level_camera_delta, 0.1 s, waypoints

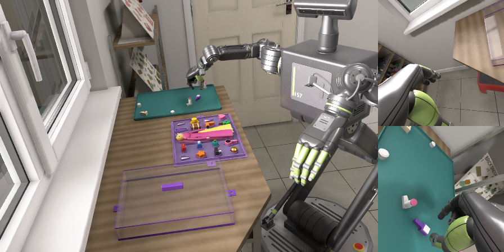R -34 688 1606, 10 96 28, -94 0 34, 17, tips 15 25 124, 15 69 125, 7 44 74, -10 40 66, -21 39 60. L 243 520 671, 0 100 0, 82 0 57, 96, tips 15 12 123, 21 -106 124, 4 -106 125, -13 -107 122, -28 -104 102. Base. Camera 762, -5 49 87, 99 11 0

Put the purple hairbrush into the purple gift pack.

R500506507500507499501t500499500i500500500m500499500r500500500l501500500 L500500500500500500500 B500500500
